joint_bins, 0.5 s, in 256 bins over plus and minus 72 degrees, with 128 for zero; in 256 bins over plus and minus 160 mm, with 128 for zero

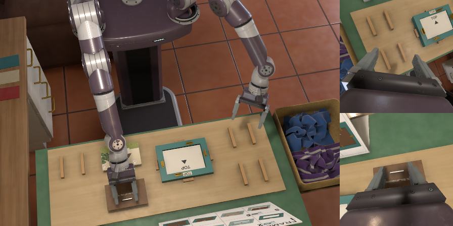R joints -3 58 49 31 79 -2 105, 696 -158 55, 67 0 -74, -1 -100 -1, 60. L joints 33 16 85 34 49 42 79, 510 341 129, 46 -31 -83, -54 -84 2, 94. Torso joints 830. Base. Camera 1215 -93 1509, -50 10 -86, 20 98 -1

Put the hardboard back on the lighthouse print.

128 131 126 128 128 128 128 163 128 128 128 128 128 128 128 255 128 128 128 128
